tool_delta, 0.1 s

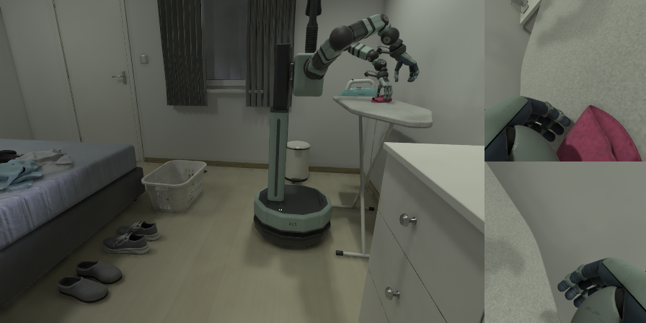R 728 37 1273, 0 100 1, 100 0 -2, 44, tips 13 11 105, 18 68 105, 3 68 105, -11 68 102. L 855 153 1696, -2 99 11, -16 -11 98, 57, tips 13 -4 104, 18 -75 105, 3 -74 105, -10 -75 102. Base. Camera 1066, 0 32 95, 100 0 0

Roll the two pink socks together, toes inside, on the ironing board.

R500500500t500500500i499500500m500500500r500500500 L499499515500500500500t500500500i500500500m500500500r500501500 B500500500
